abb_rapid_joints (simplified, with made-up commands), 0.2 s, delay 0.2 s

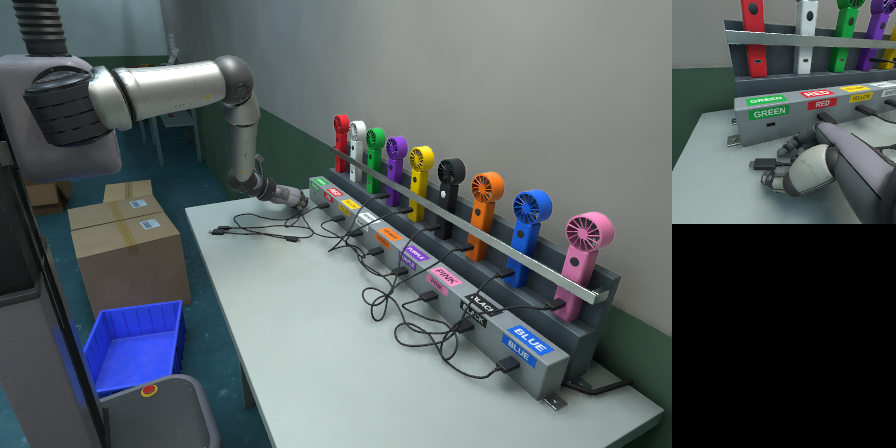R joints 101 -9 29 92 32 59 28, 556 66 811, 53 51 -68, 69 -72 0, 15, tips 13 20 105, 13 58 106, 6 36 62, -8 34 56. Torso joints 776. Base. Camera 107 -941 1269, 45 78 -43, 87 -49 1
MoveAbsJ [100.8,-9.2,28.5,91.8,31.8,59.0,27.9], v10, fine, tool0;
g_MoveTo 15.1;
Set_thumb [13.3,19.5,105.2];
Set_index [12.6,58.2,105.7];
Set_middle [5.5,36.2,62.0];
Set_ring [-8.2,33.6,55.8];
Set_torso [775.6];
Set_base [0.0,0.0,0.0];

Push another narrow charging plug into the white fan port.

MoveAbsJ [102.5,-5.1,25.2,93.4,14.8,49.2,29.8], v100, fine, tool0;
g_MoveTo 12.9;
Set_thumb [12.4,21.7,104.6];
Set_index [12.6,57.3,104.7];
Set_middle [5.4,36.2,62.4];
Set_ring [-8.2,33.6,55.9];
Set_base [0.0,-0.2,0.0];
